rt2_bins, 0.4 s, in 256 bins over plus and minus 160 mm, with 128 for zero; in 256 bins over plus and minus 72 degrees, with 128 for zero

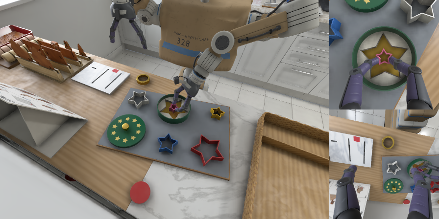R 324 -252 1099, 0 0 -100, 0 100 0, 126, tips 0 -74 146, 0 74 147. L 423 -5 900, 27 -39 -88, -82 -58 1, 21, tips 0 19 146, 0 -18 147. Base. Camera 877 85 1427, -61 -19 -77, -31 95 1

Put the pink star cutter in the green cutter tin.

0 128 128 128 128 128 128 0 128 128 128 128 128 128 128 128 132 128 128 128 166 128 137 128 128 118 128 128 128 128
